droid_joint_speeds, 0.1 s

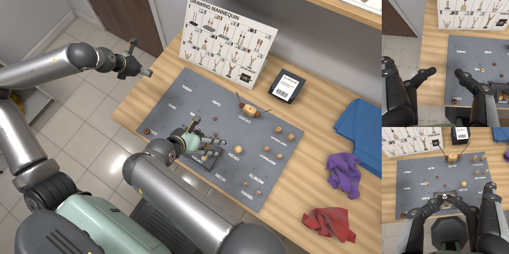R joints 146 8 -107 123 -71 11 -64, 474 -7 308, 58 -6 -81, -5 -100 3, 0, tips 0 -11 144, 23 84 143, 0 7 146, -23 84 143. L joints 137 59 -122 112 -70 1 -129, 595 338 265, 50 0 -87, -1 -100 0, 36, tips 0 28 145, 23 -100 131, 0 -26 147, -23 -102 129. Torso joints 650. Base. Camera 304 -163 1049, 22 25 -94, 55 -83 -9

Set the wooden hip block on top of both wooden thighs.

[-0.06, -0.03, -0.03, 0.02, 0.02, -0.08, 0.05, 1.00, 0.000, 0.000, 0.000, 0.000, 0.000, 0.000, 0.000, 0.000, 0.000, 0.000, 0.000, 0.000, 0.00, 0.00, 0.00, 0.00, 0.00, 0.00, 0.00, 0.71, 0.000, 0.000, 0.000, 0.000, 0.000, 0.000, 0.000, 0.000, 0.000, 0.000, 0.000, 0.000, 0.000, 0.000, 0.000, 0.00]
